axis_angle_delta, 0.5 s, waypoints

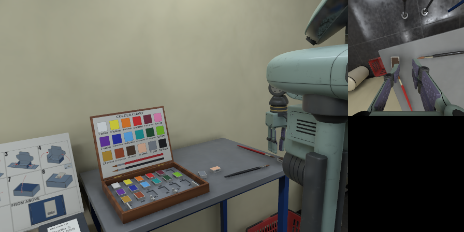R 533 -196 74, 0 1 -100, 15 99 1, 30. Base. Camera -176 548 422, 90 -38 -20, -40 -92 -6

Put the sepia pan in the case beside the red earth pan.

position: 0.1 -3.5 -2.0; rotation: -0.55 -0.06 -0.83 0.7
